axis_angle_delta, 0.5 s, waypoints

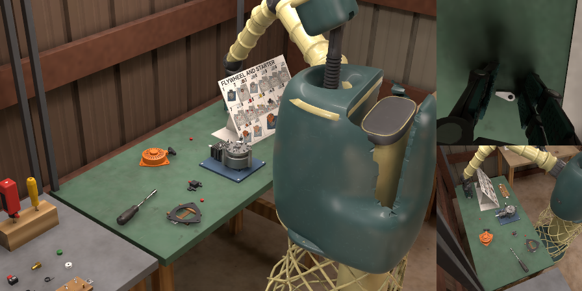R 747 -649 24, -1 -1 -100, -85 53 0, 38. Base. Camera -496 1527 1279, 45 -74 -50, -85 -52 0

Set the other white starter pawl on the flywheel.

position: 0.0 0.0 -0.2; rotation: 0.08 -0.88 0.48 0.1; gripper: 2.3
base: 0.0 0.0 0.0
